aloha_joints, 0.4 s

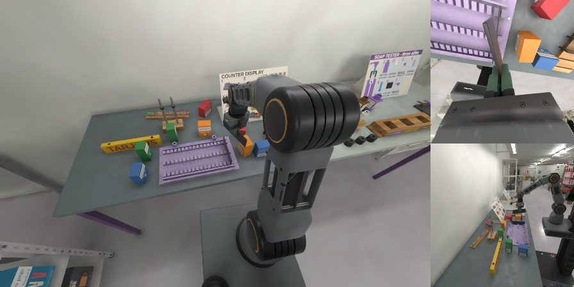R joints -2 14 111 0 55 -25, 467 13 200, 0 0 -100, 46 -89 1, 3. Torso joints 549. Base. Camera 14 157 709, 61 -8 -79, -13 -99 0
[-0.033, 0.238, 1.936, -0.005, 0.964, -0.437, 0.04, 0.549, 0.000, 0.000, 0.000]

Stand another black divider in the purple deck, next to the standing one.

[-0.257, 0.305, 1.904, 0.006, 0.930, 0.145, 0.00, 0.549, 0.000, 0.000, 0.000]
